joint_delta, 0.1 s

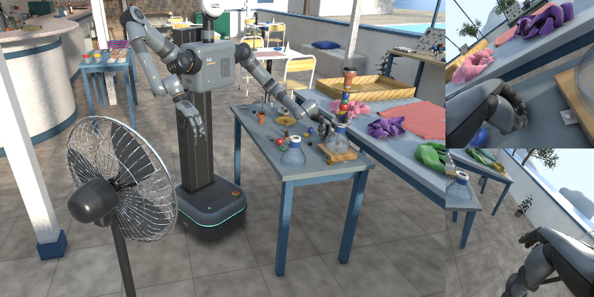R joints 27 147 -73 144 -33 -2 144, 353 -362 933, 0 0 -100, 100 0 0, 96, tips 17 -13 122, 29 106 123, 6 107 125, -18 107 121. L joints 17 40 -31 85 6 -86 107, 576 406 724, 8 -2 -100, -24 -97 0, 11, tips 17 -34 123, 25 -62 125, 6 -61 124, -13 -40 65. Torso joints 620. Base. Camera 1396 -1137 1492, -66 60 -45, 68 73 -1

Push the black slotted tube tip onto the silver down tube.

R502500498500499500500500 L491513514549505473482489t505465482i498520492m500517491r500500497 B500500500
